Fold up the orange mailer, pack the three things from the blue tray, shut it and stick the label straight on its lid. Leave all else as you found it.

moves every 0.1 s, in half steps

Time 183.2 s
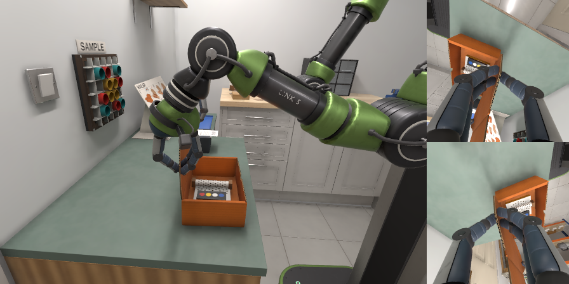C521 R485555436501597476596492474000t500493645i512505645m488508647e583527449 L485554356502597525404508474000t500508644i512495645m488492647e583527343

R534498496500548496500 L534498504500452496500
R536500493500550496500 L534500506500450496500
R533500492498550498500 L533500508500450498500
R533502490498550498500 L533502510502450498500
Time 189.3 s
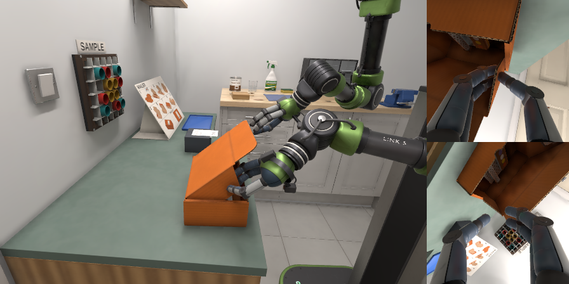C521 R537554422417554487468434432026t500478646i512521647m488521646e645533467 L515573367423559524483517403000t500507644i512493646m488493646e638535334

R503476462464532495500
R503478462464532495500
R503478462464532497500
R503478462464532497500
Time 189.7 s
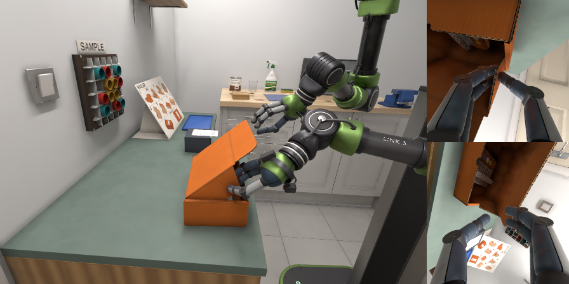C521 R538551416416554491457424451026t500478646i512521647m488521646e640534465 L515573367423559524483517403000t500507644i512493646m488493646e638535334

R501476462462532499500
R497474464460532501500
R491472465460532501500
R482470467458532501500
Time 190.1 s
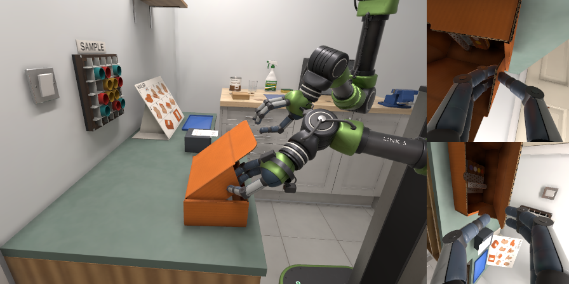C521 R538546410415553496449416480026t500478646i512521647m488521646e635535462 L515573367423559524483517403000t500507644i512493646m488493646e638535334

R472468472460530501500
R477476482470522500500
hold
hold
